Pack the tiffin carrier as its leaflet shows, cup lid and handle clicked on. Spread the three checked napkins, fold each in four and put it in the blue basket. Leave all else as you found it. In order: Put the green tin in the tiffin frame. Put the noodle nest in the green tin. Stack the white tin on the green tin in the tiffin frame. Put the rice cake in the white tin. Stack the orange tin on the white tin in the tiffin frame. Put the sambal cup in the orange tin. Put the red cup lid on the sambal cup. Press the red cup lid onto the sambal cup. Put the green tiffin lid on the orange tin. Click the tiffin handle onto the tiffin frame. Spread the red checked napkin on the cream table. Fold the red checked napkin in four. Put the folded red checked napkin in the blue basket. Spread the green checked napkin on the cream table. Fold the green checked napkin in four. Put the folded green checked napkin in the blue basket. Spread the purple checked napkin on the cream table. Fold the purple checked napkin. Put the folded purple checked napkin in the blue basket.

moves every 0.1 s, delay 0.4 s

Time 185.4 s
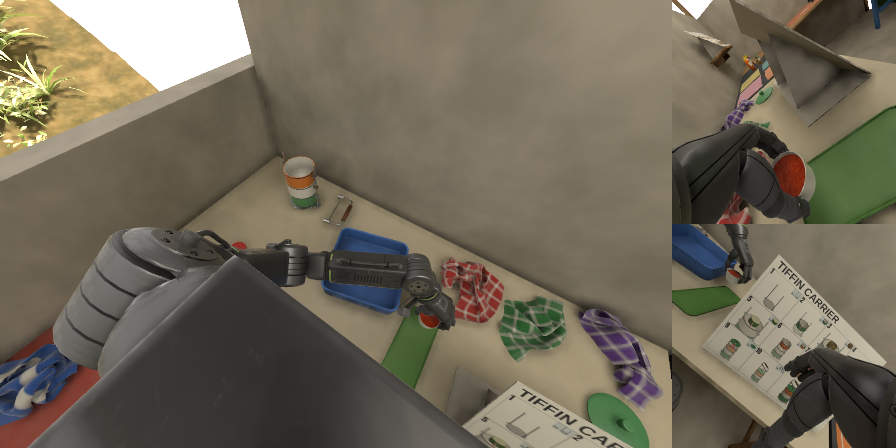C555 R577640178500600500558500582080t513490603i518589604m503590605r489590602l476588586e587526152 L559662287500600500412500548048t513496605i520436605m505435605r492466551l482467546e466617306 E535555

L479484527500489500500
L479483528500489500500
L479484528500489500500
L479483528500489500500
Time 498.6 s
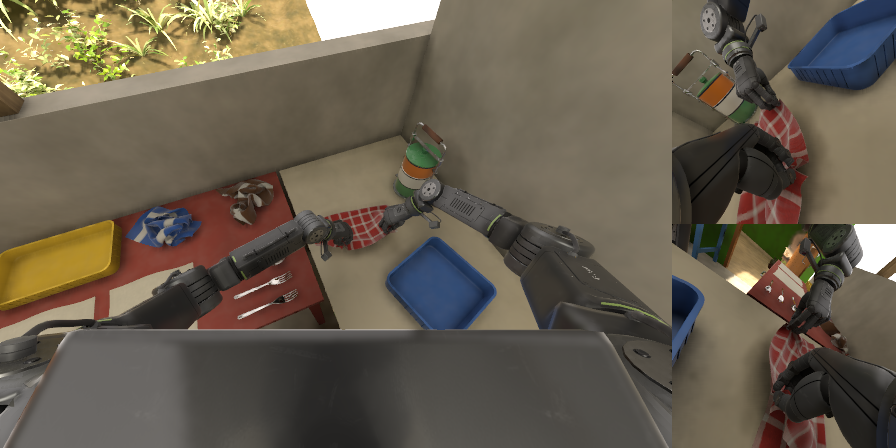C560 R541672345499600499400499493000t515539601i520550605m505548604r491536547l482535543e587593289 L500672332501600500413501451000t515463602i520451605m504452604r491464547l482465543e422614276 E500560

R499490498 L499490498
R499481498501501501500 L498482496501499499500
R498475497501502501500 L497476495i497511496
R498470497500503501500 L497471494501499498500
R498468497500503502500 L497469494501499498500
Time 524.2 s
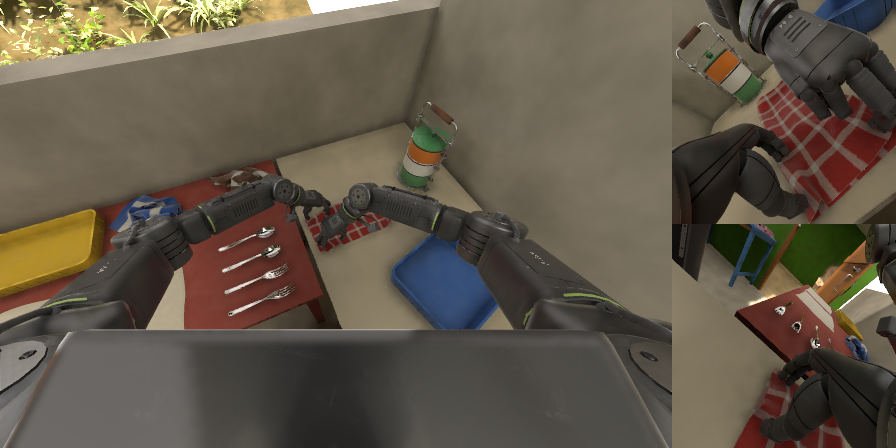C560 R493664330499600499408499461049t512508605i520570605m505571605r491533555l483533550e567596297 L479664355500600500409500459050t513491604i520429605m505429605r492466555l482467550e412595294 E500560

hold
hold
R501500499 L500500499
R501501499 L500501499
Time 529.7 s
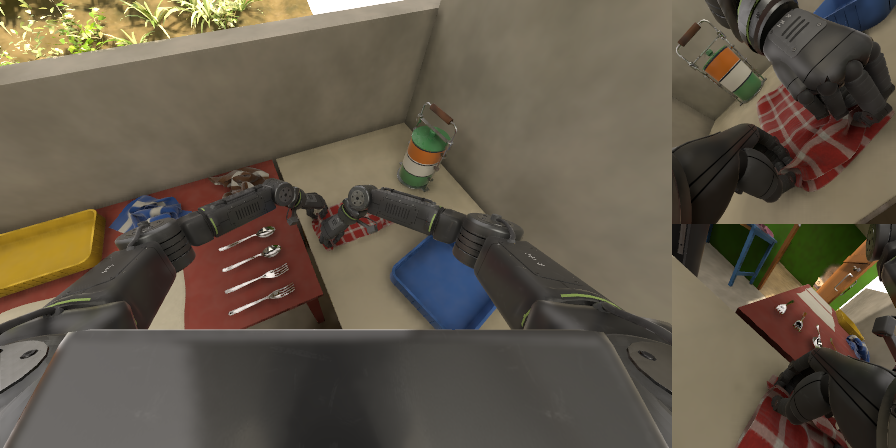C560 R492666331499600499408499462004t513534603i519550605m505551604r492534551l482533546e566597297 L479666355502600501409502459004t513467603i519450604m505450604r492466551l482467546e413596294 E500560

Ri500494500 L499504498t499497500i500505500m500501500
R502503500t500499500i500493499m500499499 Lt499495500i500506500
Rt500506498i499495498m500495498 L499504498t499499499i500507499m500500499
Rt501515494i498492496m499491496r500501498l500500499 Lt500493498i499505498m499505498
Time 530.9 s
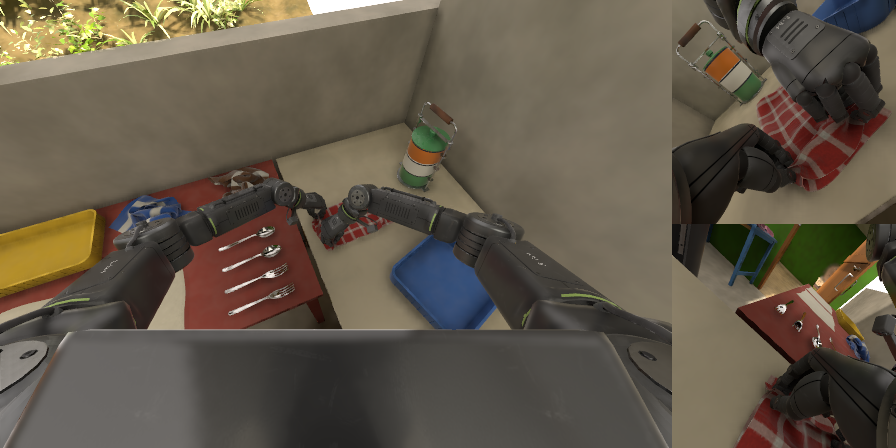C560 R492665331499600500408499461001t514533605i519546606m508547606r492534552l483533547e566597297 L479665355501600501409502459000t514464605i521453606m502455605r492467553l482467547e413596294 E500560

Ri499487494r499501498 Lr500500498l500500498
Lr500499498
Rl500501499 Ll500499498
Rr500501499 Lr500499499
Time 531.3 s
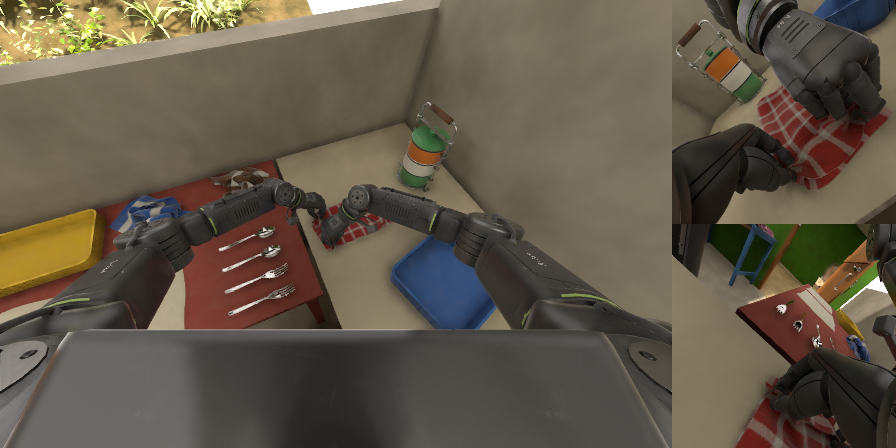C560 R492665330499600500408499461001t514533605i518546606m508546606r492534550l482533545e566597297 L479665355501600501409502459000t515464605i522452606m505455605r492467550l482466545e413596294 E500560

Rt501525489i496488495 Lr500499499
Rr500501499l500501499
Rr500501499 Lr500499499
hold
R501501498 L500501498
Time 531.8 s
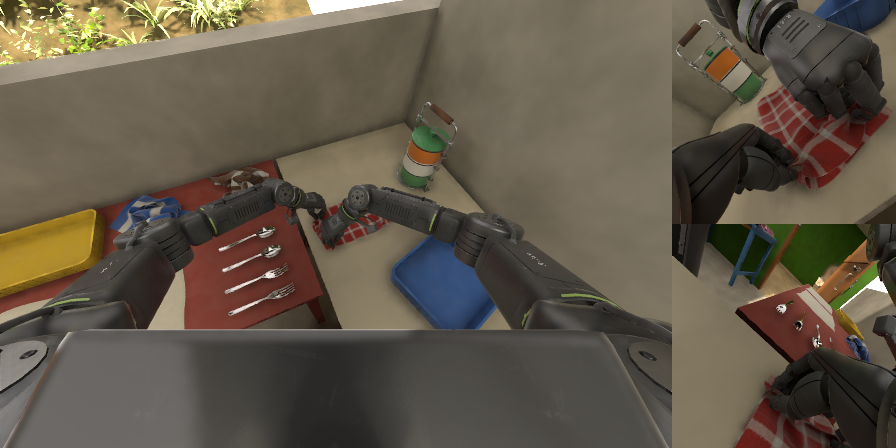C560 R492665330499600500408499461000t515533605i521545606m508547606r492536547l482535543e566597297 L479665355501600501409502459000t516464605i522452606m506455605r492465547l482465543e413596294 E500560

R501498498 L500498498r499499499
R501494499 L500494498
R501489499 L500489499
R501483499 L500483499
R501479498 L500479499
R501478498 L500477499
R500477499 L500477499
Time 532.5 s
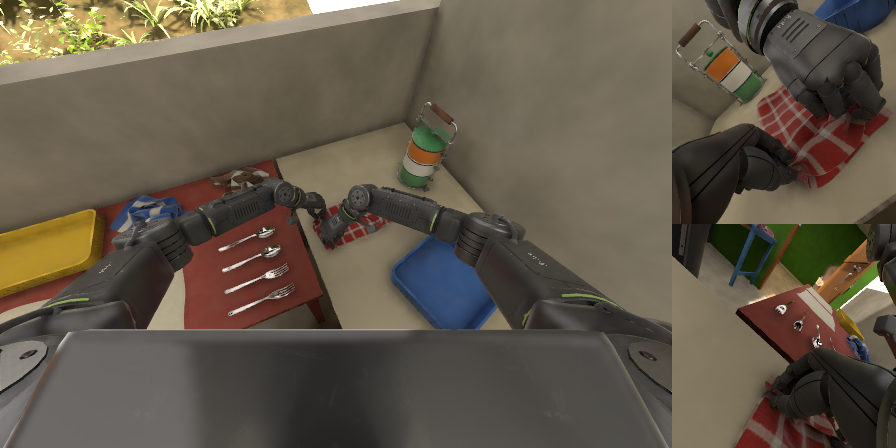C560 R493664330499600499408499461000t515533605i521546606m508547606r492536547l482535542e567596297 L479664355501600501409501459000t516463605i522452606m506456605r491464547l482465543e412595293 E500560

R500477499 L501477499
R500479499 L501478499
R500485499 L500485499
L500492499
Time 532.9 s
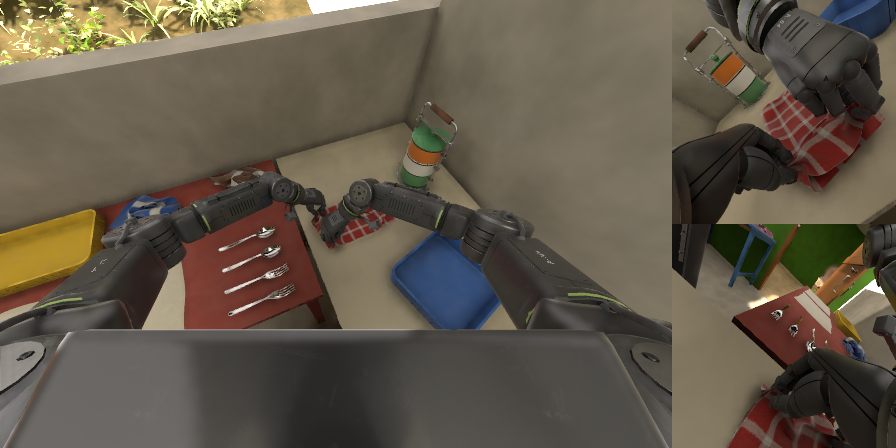C560 R493658330499600500408499461000t515533605i521546606m508547606r492536547l482535542e570594298 L479658355501600501409501459000t516463605i522452606m506456605r491464547l482465543e409592294 E500560

hold
hold
hold
R501493498 L501493499
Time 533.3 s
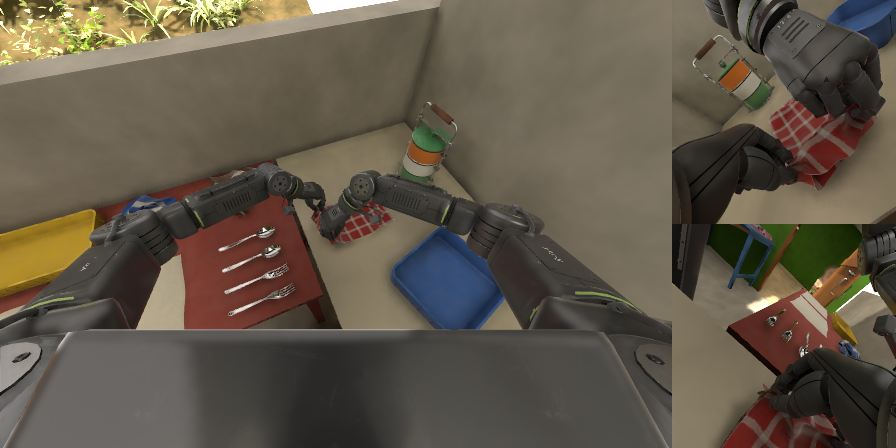C560 R493651330499600500408499461000t515533605i521546606m508547606r492536547l482535542e571592299 L479652355501600501409501459000t516463605i522452606m506456605r491464547l482465543e407590294 E500560

R501485498 L501485499
R502475499 L501475500
R502467499 L502467500
R503462499e509482508 L502462501500499500500
R502460499 L502460501
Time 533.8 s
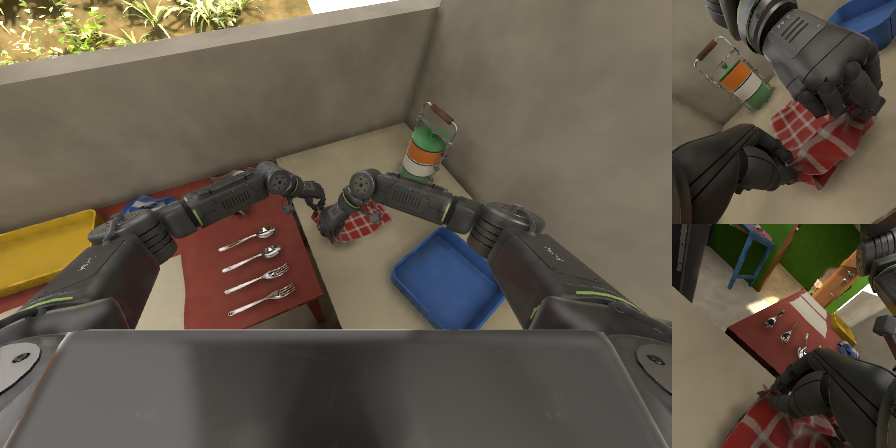C560 R493650330499600500408499461000t515533605i521546606m508547606r492536547l482535542e572591299 L479650355501600501409501459000t516463605i522452606m506456605r491464547l482465543e406590294 E500560

R503460499 L502459501
R502460499 L502459501e496482508
R502460499 L501459500e496481508
R501460498 L501459500e496480508
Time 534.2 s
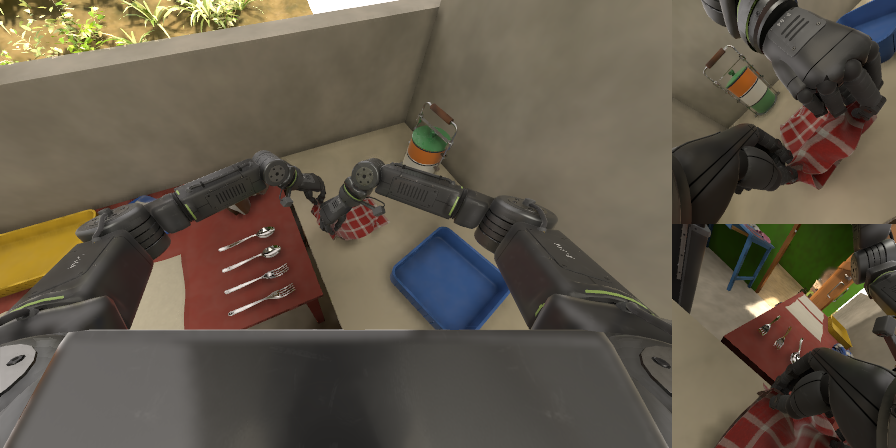C560 R493639330499600500408499462000t515533605i521546606m508547606r492536547l482535542e575586301 L480640355501600501409501458000t516463605i522452606m506456605r491464547l482465543e404585296 E500560

R501460498e504480508 L500459499e497482507
R501459499e503473510 L500459499
R500459499e503470510 L500459499
R500459499e503469509 L500459500
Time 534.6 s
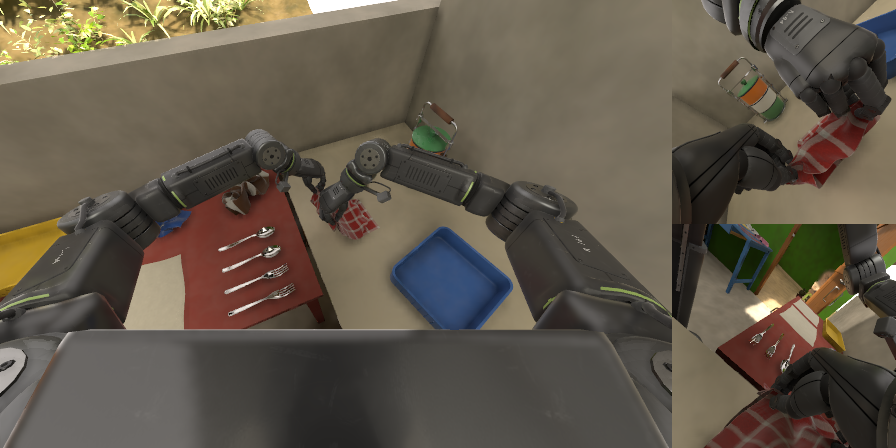C560 R494626330499600500408499462000t515533605i521545606m508547606r492536547l482535542e578580303 L480626355501600501409501458000t516463605i522452606m506456605r491464547l482465543e402579298 E500560

R500460498e503468508 L500459500
R501460498e501472507 L500459499
R501460498e502468506 L500459499
R501461498e501469505 L500460499
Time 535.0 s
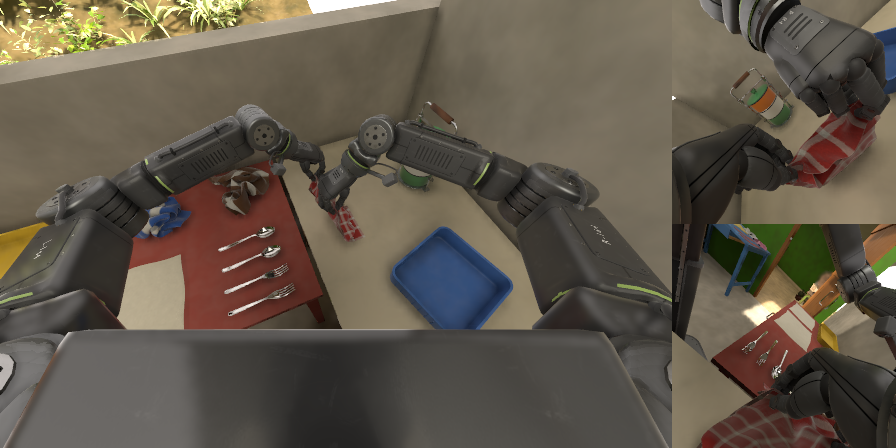C560 R494612330499600500408499461000t515533605i521545606m508547606r492536547l482535542e579570306 L480613355501600501409501458000t516463605i522452606m506456605r491464547l482465543e401573300 E500560

R500466499e500473504 L500465499
R500473499e499478503 L500472500
R500484499 L500483500
hold
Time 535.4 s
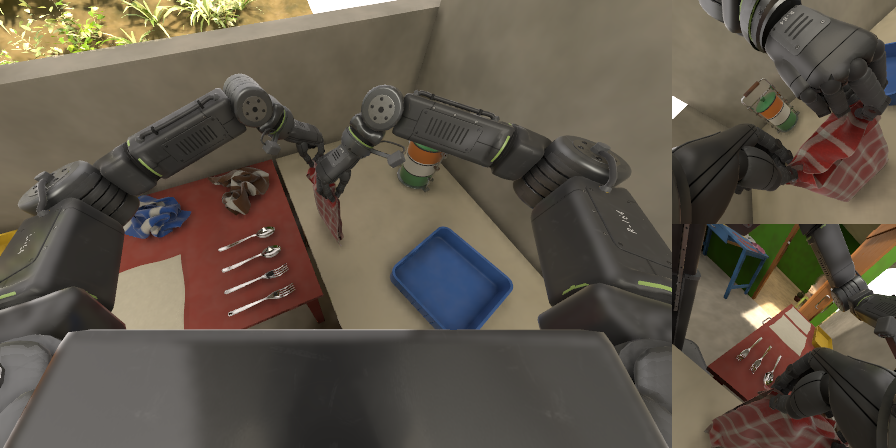C560 R494599330499600500408499461000t515533605i521545606m508547606r492536547l482535542e580560308 L480599355501600501409501458000t516463605i522452606m506456605r491464547l482465543e401568302 E500560

hold
L500499499
R501499498
hold
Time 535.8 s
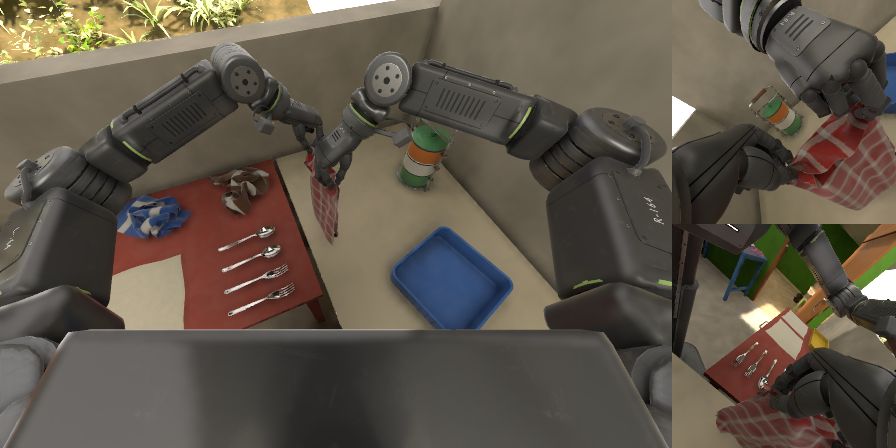C560 R494591330499600500408499461000t515533605i521545606m508547606r492536547l482535542e580554308 L480590355501600501409501458000t516463605i522452606m506455605r491464547l482465543e401564303 E500560

hold
hold
hold
hold
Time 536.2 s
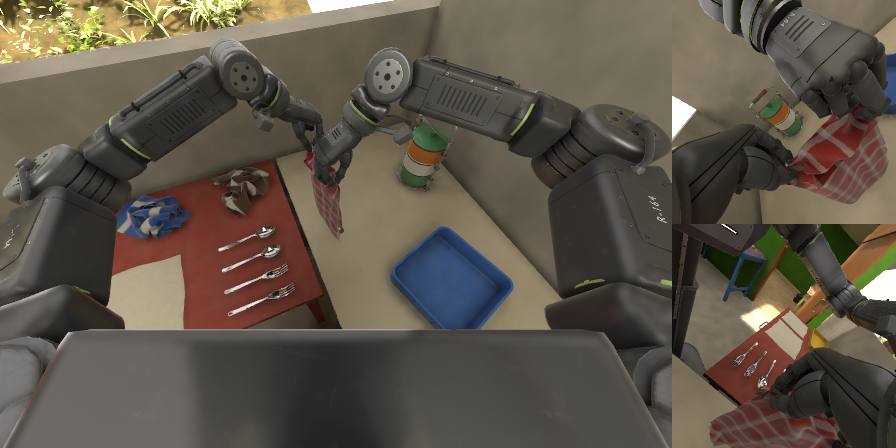C560 R494590330499600499408499461000t515533605i521545606m508547606r492536547l482535542e580554308 L480590355501600501409501458000t516463605i522452606m506456605r491464547l482465543e401564303 E500560

hold
hold
hold
hold
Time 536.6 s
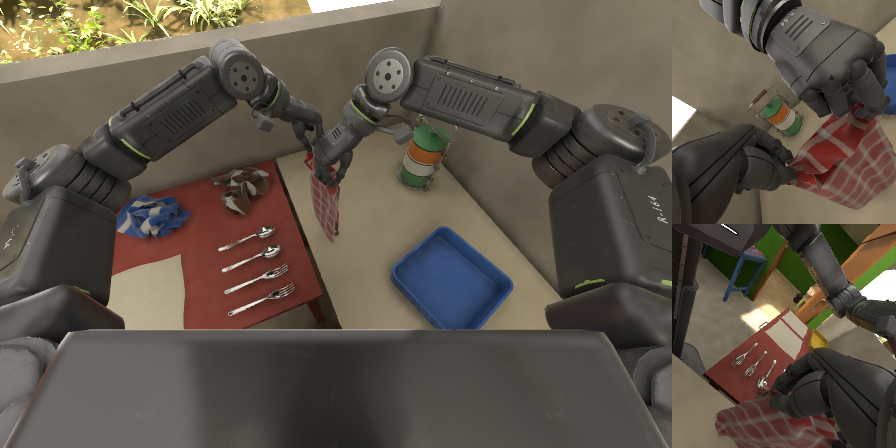C560 R494590330499600499408499461000t515533605i521545606m508547606r492536547l482535542e580554308 L480590355501600501409501458000t516463605i522452606m506456605r491464547l482465543e401564303 E500560

hold
hold
hold
hold
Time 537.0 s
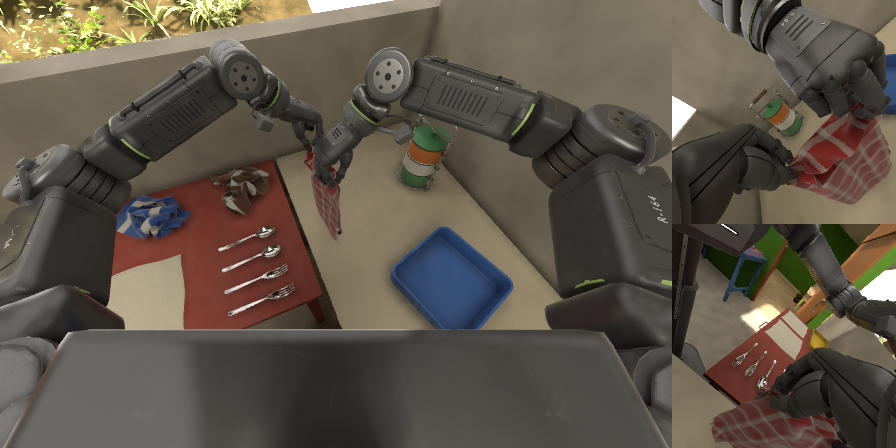C560 R494590330499600499408499461000t515533605i521545606m508547606r492536547l482535542e580554308 L480590355501600501409501458000t516463605i522452606m506456605r491464547l482465543e401564303 E500560

hold
hold
hold
hold
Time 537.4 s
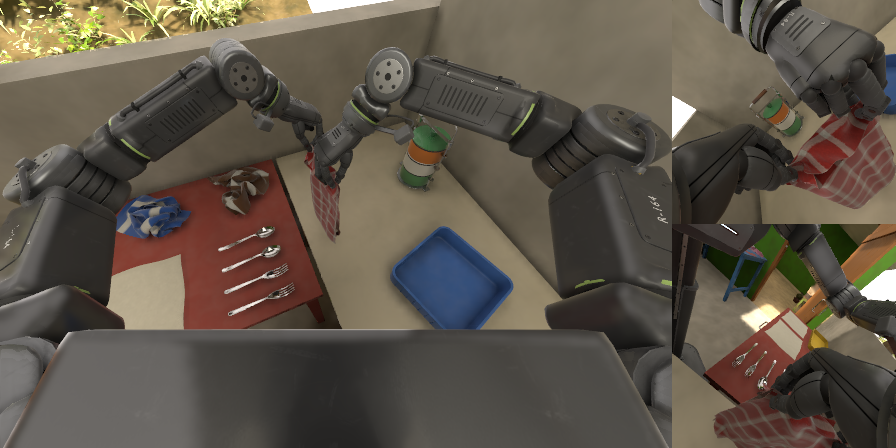C560 R494590330499600499408499461000t515533605i521545606m508547606r492536547l482535542e580554308 L480590355501600501409501458000t516463605i522452606m506456605r491464547l482465543e401564303 E500560

hold
hold
hold
hold
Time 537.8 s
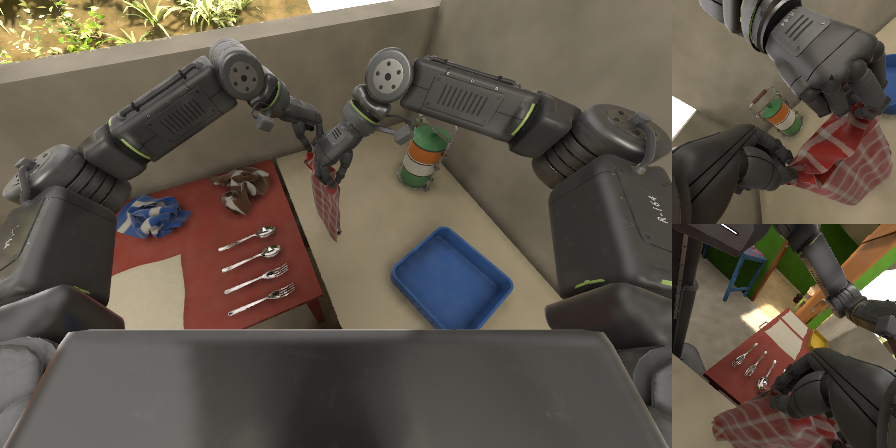C560 R494590330499600499408499461000t515533605i521545606m508547606r492536547l482535542e580554308 L480590355501600501409501458000t516463605i522452606m506456605r491464547l482465543e401564303 E500560

R500504499 L500505499
R501510499 L501510499
R501518499 L502518499
R503524500 L503523500499500501500
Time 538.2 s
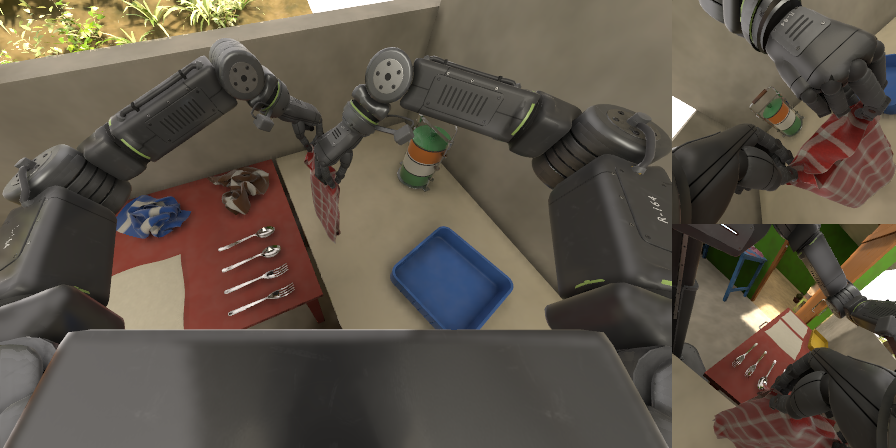C560 R494590330499600499408499461000t515533605i521545606m508547606r492536547l482535542e580554308 L480590355501600501409501458000t516463605i522452606m506456605r491464547l482465543e401564303 E500560

R505527501 L505526501
R509527503 L508527502
R513525504 L512525504
R516523505 L515523505
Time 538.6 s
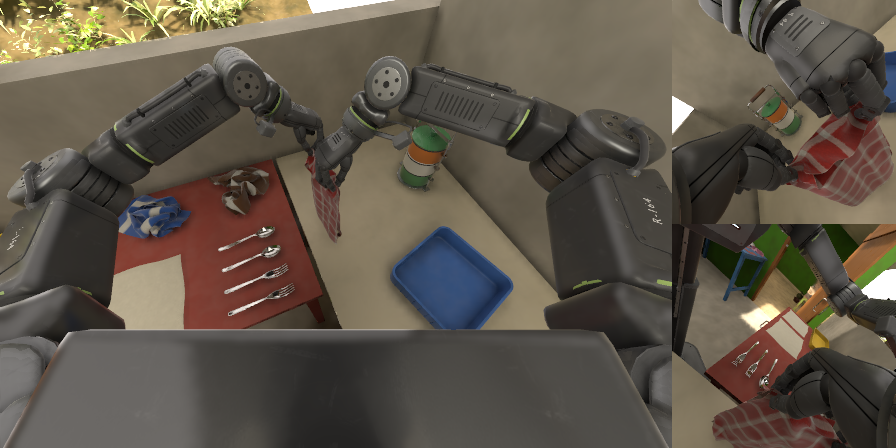C560 R494595330499600499408499461000t515533605i521545606m508547606r492536547l482535542e581556308 L481595355501600500409501458000t516463605i522452606m506455605r491464547l482465543e401566302 E500560

R518521506e508508494 L517521507
R519521507e508507494 L519521507
R519520508 L519520508
R520520508 L520520508
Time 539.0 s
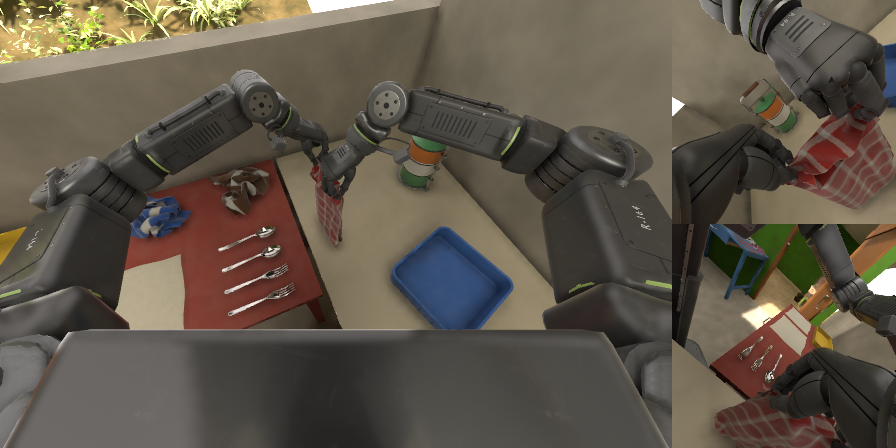C560 R498604332499600499408499461000t515533605i521545606m508547606r492536547l482535542e583561306 L484604357500600499409500458000t516463605i522452606m506455605r491464547l482465543e405570303 E500560

R520519508 L520519508
R520518508 L520518508
R520518508 L520518508
R520518507 L520518508
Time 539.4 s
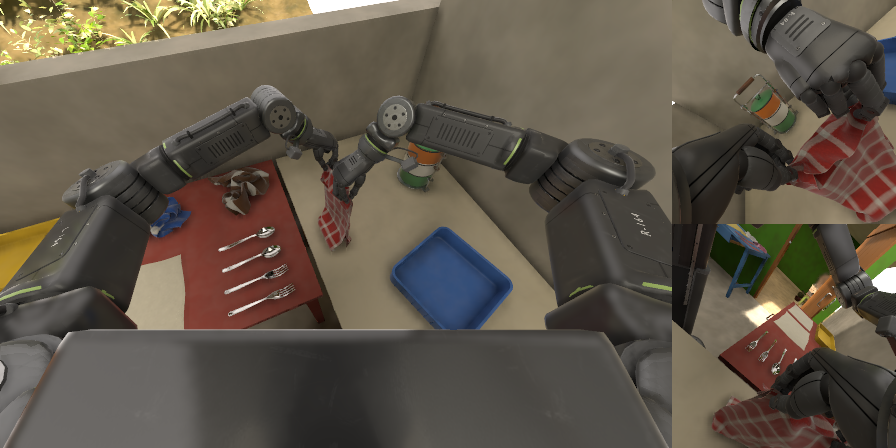C560 R504611335499600499408499461000t515533605i521545606m508547606r492536547l482535542e585564304 L490611360500600499409500458000t516463605i522452606m506455605r491464547l482465543e411574305 E500560

R521518508 L520518508
R521519508 L520518508
R521518508 L520518509
R520518508 L520518509
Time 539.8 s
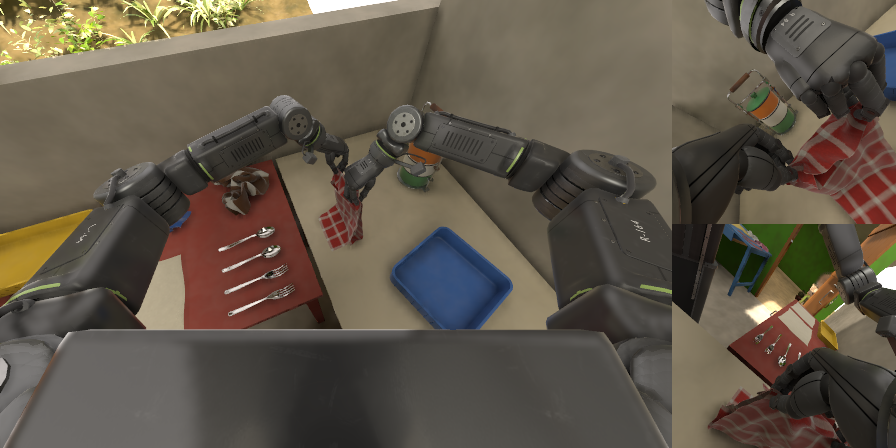C560 R511618338499600499408499461000t515533605i521545606m508547606r492536547l482535542e587567302 L497618363500600499409500458000t516463605i522452606m506455605r491464547l482465543e418577307 E500560

R521517508 L521517509
R521517508 L521516509
R521516508 L521516508
R521516509e500503499 L521516508
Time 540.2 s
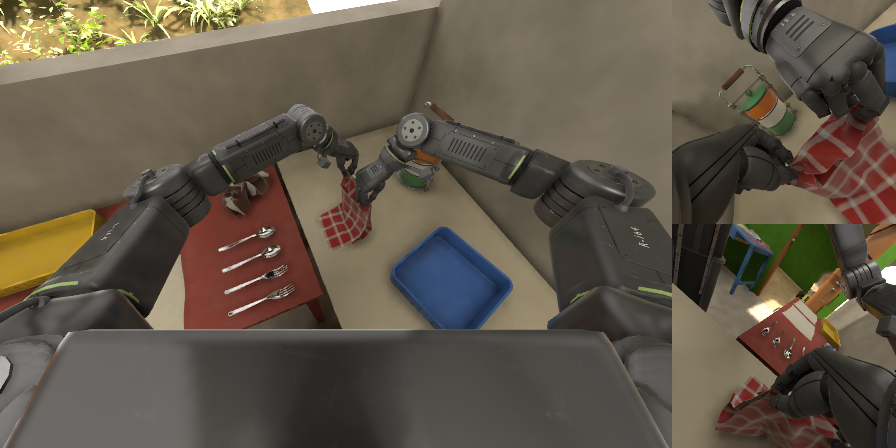C560 R518624341499600499408499461000t515533605i521545606m508547606r492536547l482535542e589570300 L504624366500600499409500458000t516463605i522452606m506455605r491464547l482465543e427579309 E500560

R521516509 L521516509
R521516509 L521516509
R521516508 L521516509
R521516508 L520516508e540494499
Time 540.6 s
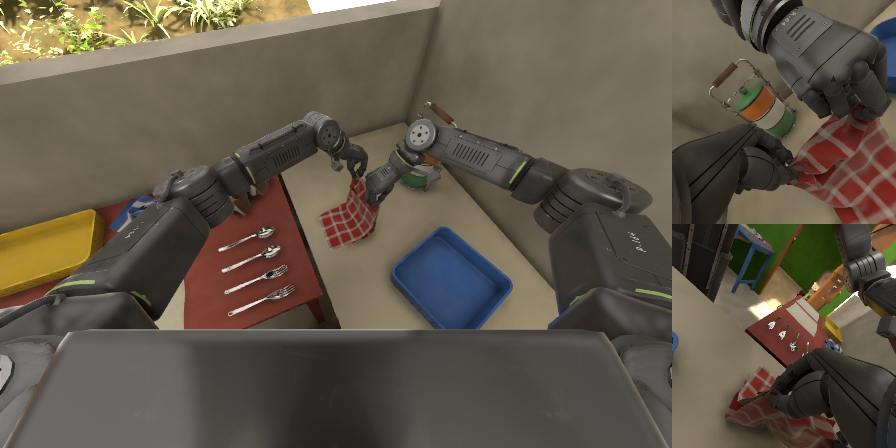C560 R525630344499600499408499461000t515533605i521545606m508547606r492536547l482535542e590572299 L511630369500600499409500458000t516463605i522452606m506455605r491464547l482465543e436580309 E500560

R518514507 L517513507e538491499
R514510505 L513509506
R508506502 L507505503
R503502500
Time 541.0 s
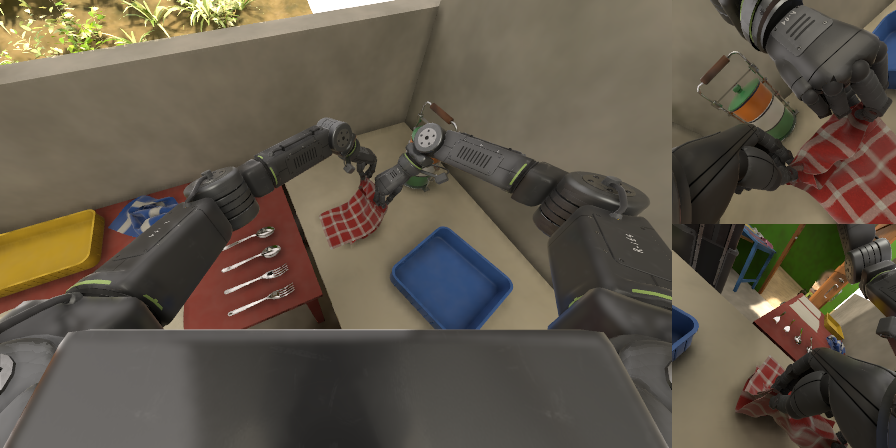C560 R532636347499600499408499461000t515533605i521545606m508547606r492536547l482535542e590573298 L519636373500600499409500458000t516463605i522452606m506455605r491464547l482465543e449580309 E500560

hold
hold
hold
hold
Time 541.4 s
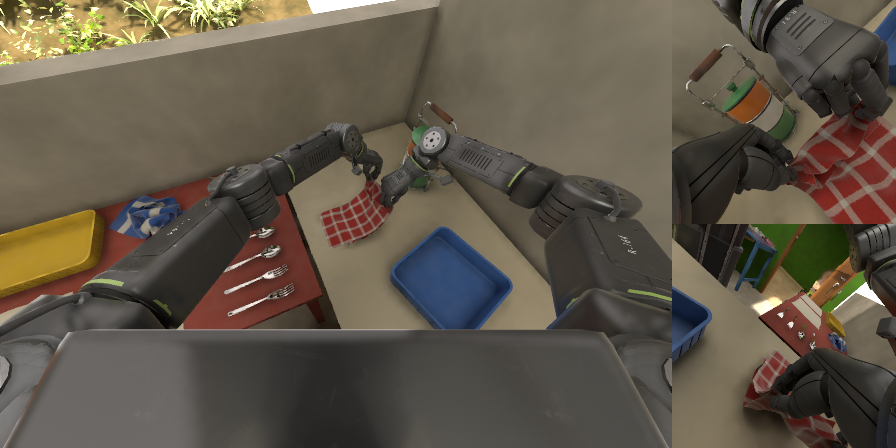C560 R536639349499600499408499461000t515533605i521545606m508547606r492536547l482535542e589574298 L522639375500600499409500458000t516463605i522452606m506455605r491464547l482465543e456578309 E500560

R500497500 L500497499
R502495501 L502495499501500500500
R504492502 L504491500e507492502
R506490503e500492503 L506489501501500499500e509490502
R507488504e500489504 L507487501
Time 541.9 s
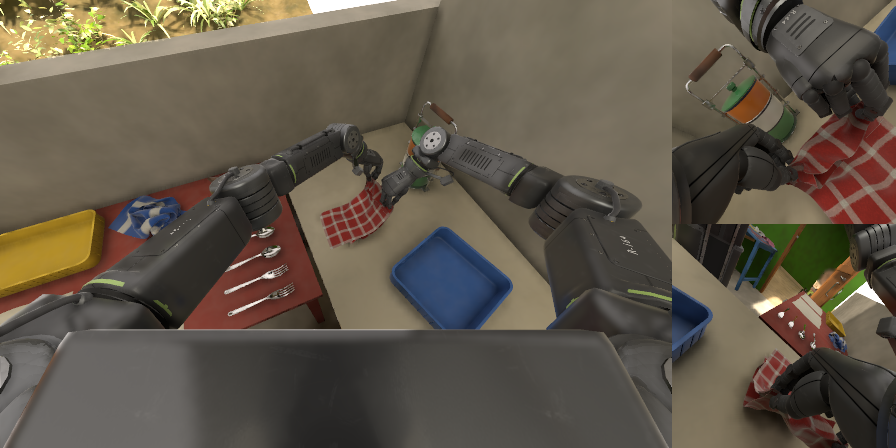C560 R536639349499600499408499461000t515533605i521545606m508547606r492536547l482535542e589574298 L522639375500600500409500458000t516463605i522452606m506456605r491464547l482465543e457578309 E500560

R508487504e500487505 L507487501
R506486503e501488503 L505486500
R504485501e501487504 L504485499
R502484500e501488503 L502484499
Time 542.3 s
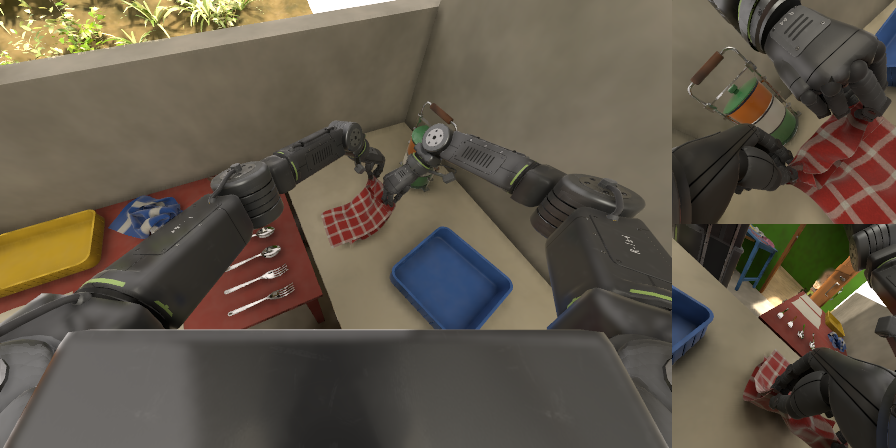C560 R537636350499600500408499461000t515533605i521545606m508547606r492536547l482535542e590572299 L524636376501600500409501458000t516463605i522452606m506455605r491464547l482465543e459576309 E500560

R502484500e501488503 L502483499
R502484500e500489504 L501483499
R502485500e501489502 L501484499
R502486500e500489503 L501486499
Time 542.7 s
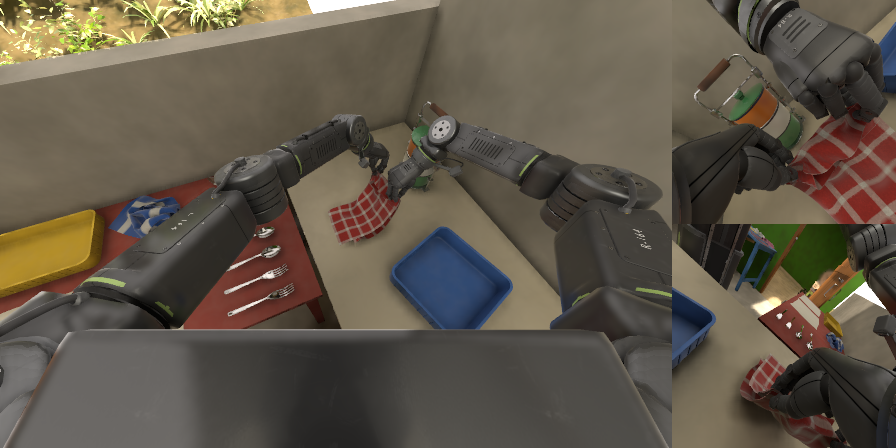C560 R540632352499600500408499461000t515533605i521546606m508547606r492536547l482535542e591567299 L526632376501600500409501458000t516463605i522452606m506455605r491464547l482465543e460573310 E500560

R501489500e499491503 L500489499e502491502
L500493498
hold
hold
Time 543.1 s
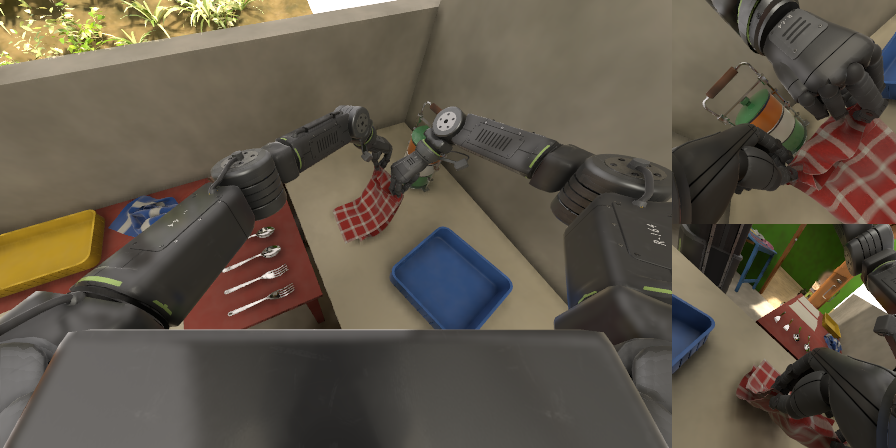C560 R541627352499600500408499461000t515533605i521546606m508547606r492536547l482535542e592563300 L527627377501600501409501458000t516463605i522452606m506455605r491464547l482465543e460571311 E500560

hold
hold
hold
R498499498 L497498497
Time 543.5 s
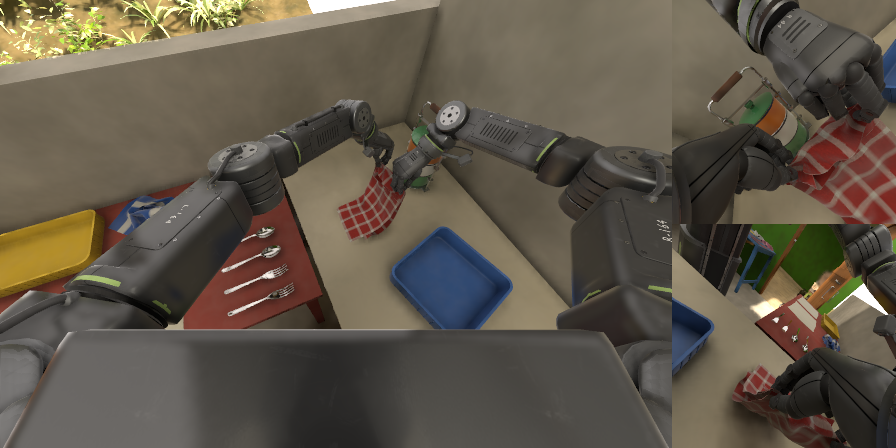C560 R541625352499600500408499461000t515533605i521546606m508547606r492536547l482535542e592562300 L528625377501600501409501458000t516463605i522452606m506455605r491464547l482465543e460569311 E500560

L497498496
hold
hold
L498499497
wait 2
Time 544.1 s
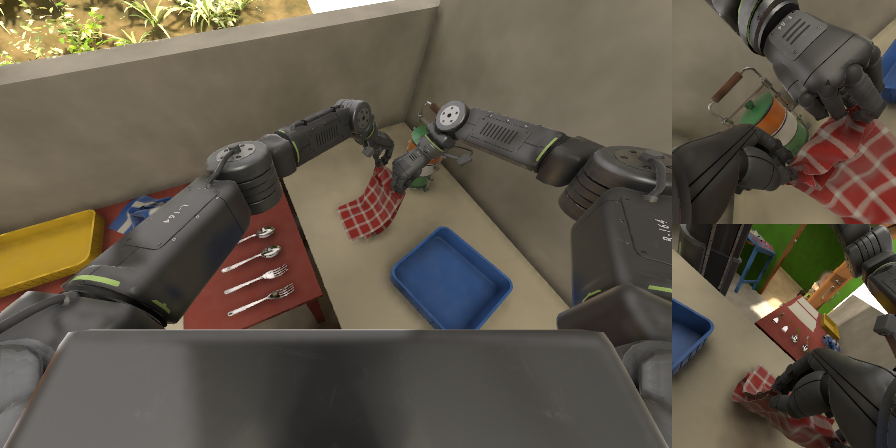C560 R541625352499600499408499461000t515533605i521546606m508547606r492536547l482535542e592562300 L528625377501600501409501458000t516463605i522452606m506455605r491464547l482465543e459569312 E500560

R499502498 L499502497
R499506497 L500506497500501500500
R500512495501501500500 L502512496500502500500
R501517494501502500500 L504516495501503500500
R502520494501503500500 L504519495501503500500
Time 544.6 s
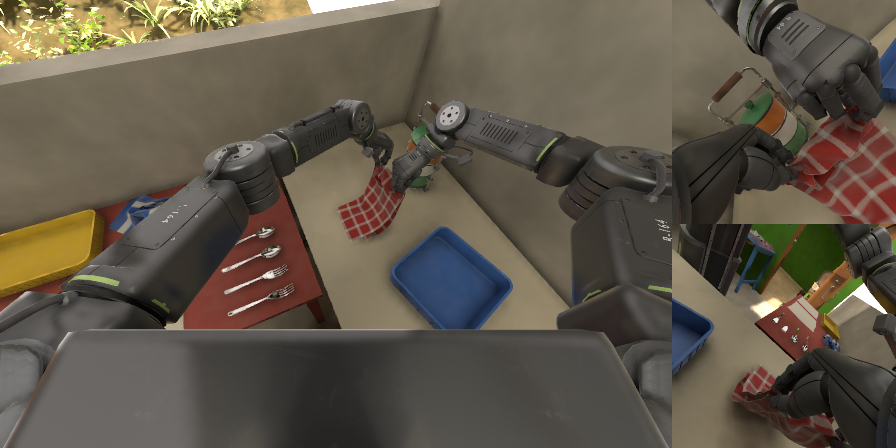C560 R541625352499600499408499461000t515533605i521546606m508547606r492536547l482535542e592562300 L527625377501600501409501458000t516463605i522452606m506455605r491464547l482465543e458569312 E500560

R502520494500503500500 L504519494
R501520494500503500500 L503519494500502500500
R501519494 L501516494500502500500
R500514496 L500511494
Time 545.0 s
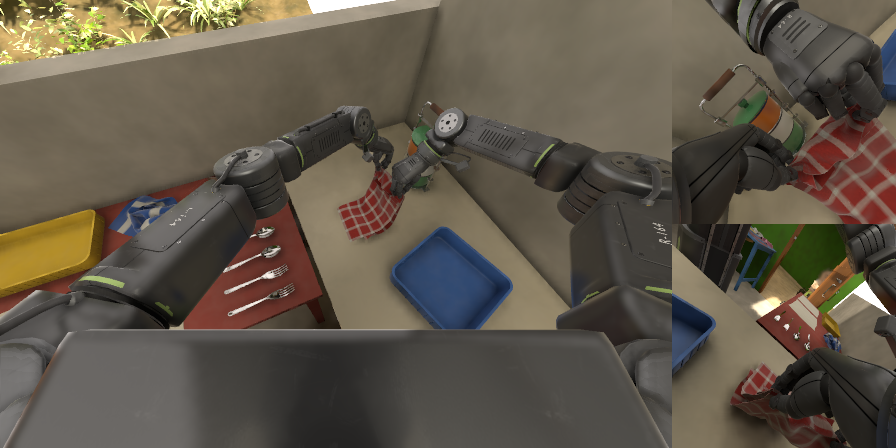C560 R541631351499600500407499463000t515533605i521546606m508547606r492536547l482535542e593564299 L529630376501600501408501461000t516463605i522452606m506455605r491464547l482465543e463571310 E500560

R500507497
hold
hold
hold
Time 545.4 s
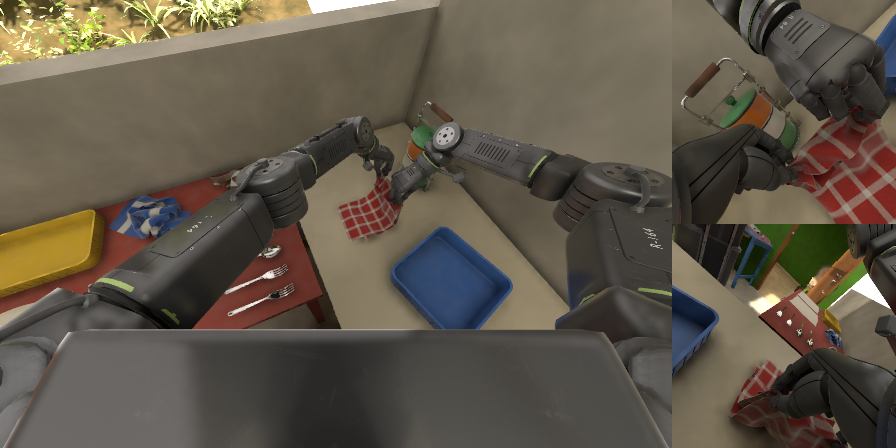C560 R542637350499600500406499465000t515533605i521546606m508547606r492536547l482535542e593568298 L530637375501600501407501463000t516463605i522452606m506455605r491464547l482465543e471572306 E500560

hold
hold
R497502498 L495500496
R494505497500501500500 L493504494
R489509495 L489509493
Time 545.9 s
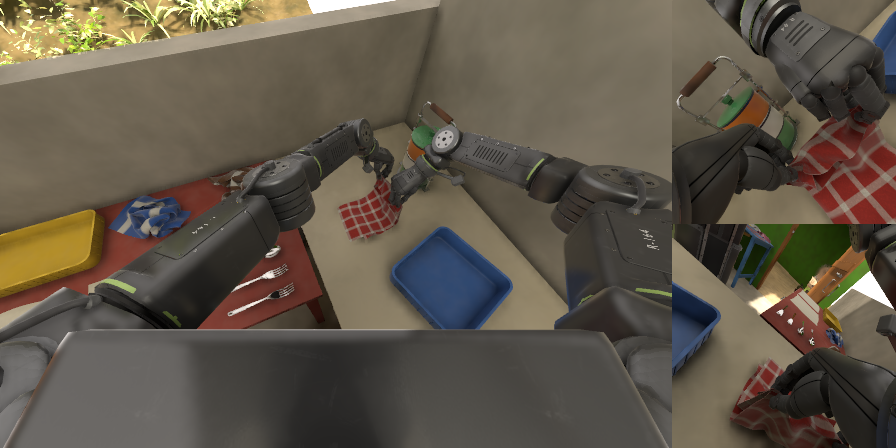C560 R542638349499600500406499465000t515533605i521546606m508547606r492536547l482535542e593568298 L530637375501600501407501463000t516463605i522452606m506455605r491464547l482465543e473572306 E500560

R486511494e493504504 L486512492
R484512493500501500500 L483513491
R483511492 L482511490
R482510491 L481511489499500500500
R481509491 L480510489
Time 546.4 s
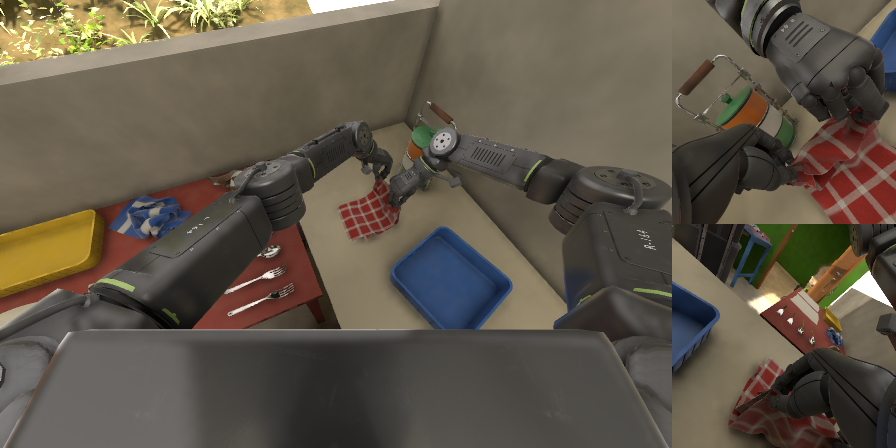C560 R540640349499600500406499466000t515533605i521546606m508547606r492536547l482535542e592569298 L528639374501600501407501463000t516463605i522452606m506455605r491464547l482465543e465576308 E500560

R481509491 L480509490
R480509491 L480509490
R481510491 L480509491
R481510491 L480509491e478505500
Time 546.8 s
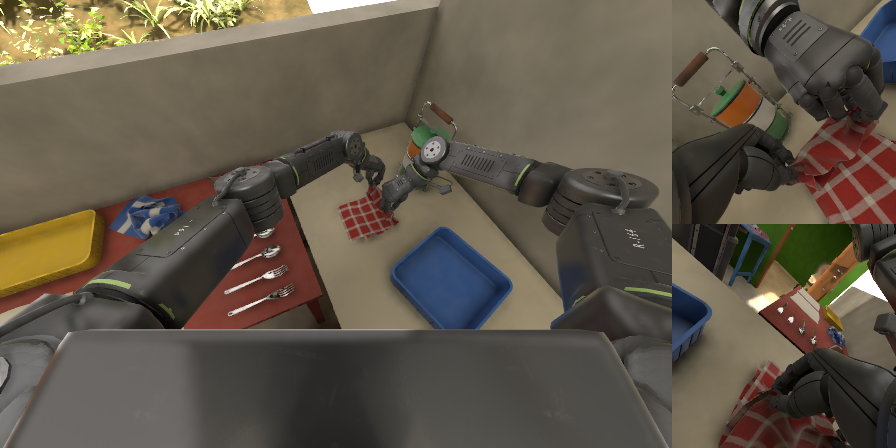C560 R535644347499600500406499467000t515533605i521546606m508547606r492536547l482535542e590571299 L523644372501600500407501463000t516463605i522452606m506455605r491464547l482465543e455580309 E500560

R482511492 L481510491e481505499
R482511492 L482511491e483505498
R483513493 L483513492
R484514493 L483514492
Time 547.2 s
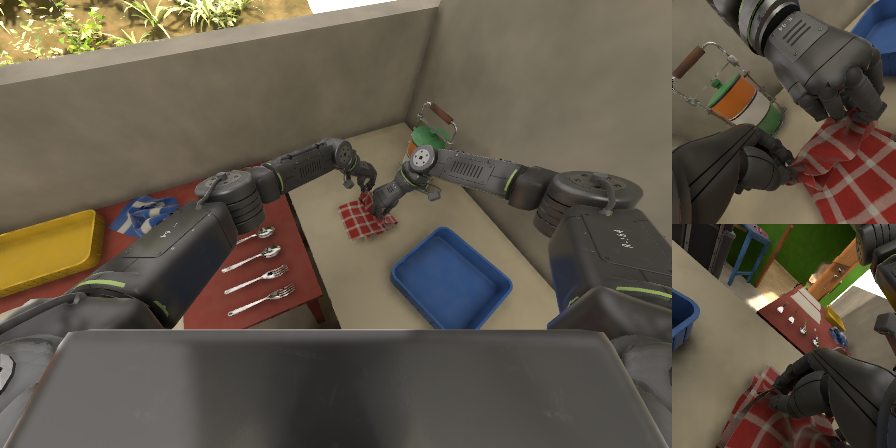C560 R529647344499600500406499467000t515533605i521546606m508547606r492536547l482535542e588573299 L517647369501600500407501463000t516463605i522452606m506455605r491464547l482465543e446582309 E500560

R485515493 L485515492
R487515494 L485516493
R488517494e487508504 L488518494
R490518495e487508503 L489518495
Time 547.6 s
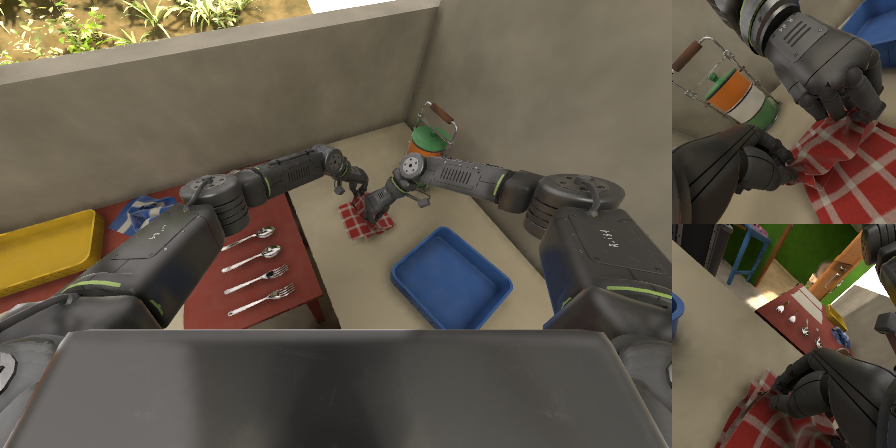C560 R523652342499600500406499467000t515533605i521546606m508547606r492536547l482535542e585576300 L511651367501600500407501463000t516463605i522452606m506455605r491464547l482465543e440584308 E500560

R492516496e488508502 L492516496
R494512497e491508501 L494512496
R497507497e494506501 L496507497
Re497503500
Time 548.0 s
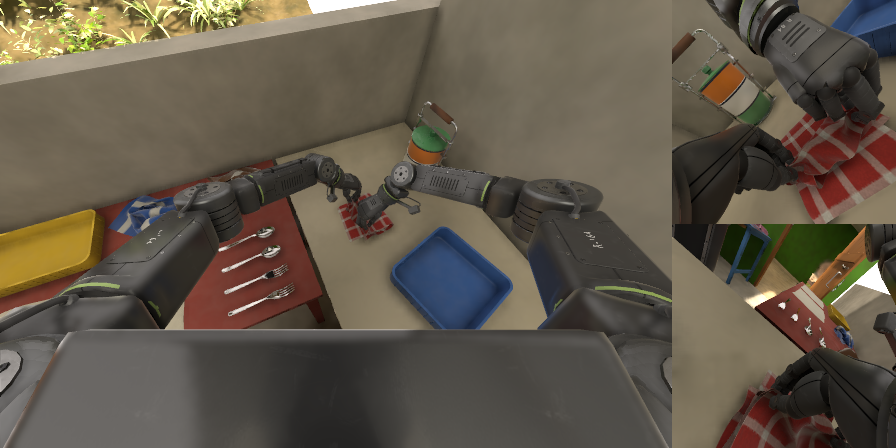C560 R518658340499600500406499467000t515533605i521546606m508547606r492536547l482535542e582579301 L506658365501600500407501463000t516463605i522452606m506455605r491464547l482465543e438588306 E500560

hold
hold
hold
hold
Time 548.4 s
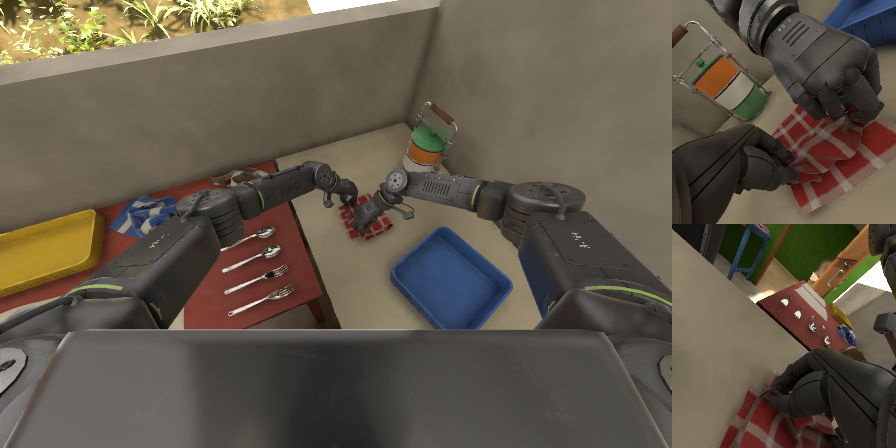C560 R517661340499600500406499467000t515533605i521546606m508547606r492536547l482535542e580581301 L505661364501600500407501463000t516463605i522452606m506455605r491464547l482465543e438589305 E500560

hold
L501499499
hold
hold
L500499499
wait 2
